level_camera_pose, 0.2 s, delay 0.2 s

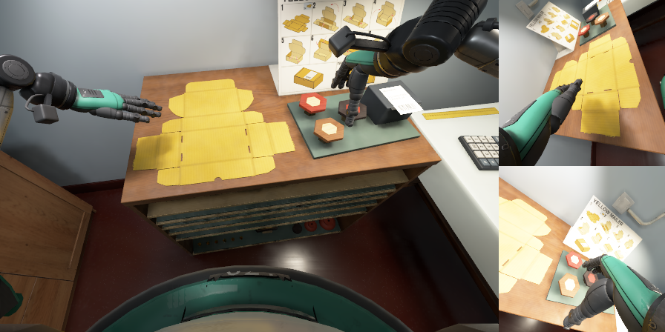R 203 315 366, 0 100 0, 0 0 100, 96, tips 15 -12 123, 21 106 124, 4 106 125, -13 107 122, -28 104 102. L -322 421 369, -3 100 -4, -78 -5 -62, 28, tips 56 -104 75, 26 -140 101, 4 -153 102, -18 -145 98, -39 -120 88. Base. Head 0 54. Camera 1358, 0 84 53, 100 0 0
R551579342500600500500500600096t500500500i500500500m500500500r500500500l500500500 L420605342497600496422495438028t500500500i500500500m500500500r500500500l500500500 B500500500 E500500

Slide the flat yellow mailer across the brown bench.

L412611338497600499418497443027i500496495r500501500l499498497
